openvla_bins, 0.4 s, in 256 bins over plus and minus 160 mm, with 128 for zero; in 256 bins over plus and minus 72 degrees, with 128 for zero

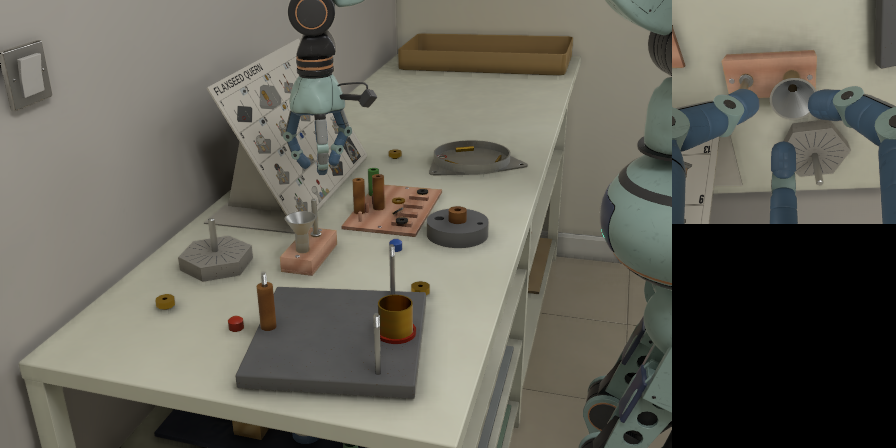R -27 -106 1324, 4 91 41, -79 28 -54, 37, tips 0 -27 147, 23 13 146, -23 13 147. Base. Camera 647, -5 -91 -41

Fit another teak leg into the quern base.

152 121 198 127 118 122 66 128 128 128 128 128 128 128 128 128 128 128 128
